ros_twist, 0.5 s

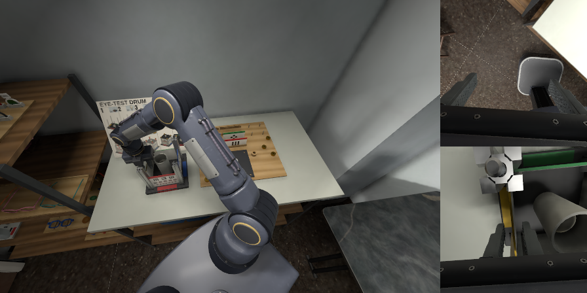R 546 -68 946, 0 0 -100, -52 -85 0, 26. L 423 332 1173, 0 0 -100, 0 -100 0, 110. Base. Head -42 52. Camera 29 -49 1602, 45 -41 -79, -67 -74 0

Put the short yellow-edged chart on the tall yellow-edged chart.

right_twist: {linear: {x: -0.009, y: -0.040, z: 0.170}, angular: {x: 0.00, y: 0.00, z: 0.24}}
right_gripper: {position: 0.026}
left_twist: {linear: {x: 0.000, y: 0.000, z: 0.000}, angular: {x: 0.00, y: 0.00, z: 0.00}}
left_gripper: {position: 0.110}
cmd_vel: {linear: {x: 0.000, y: 0.000}, angular: {z: 0.000}}
head: {pan: 0.00, tilt: 0.00}
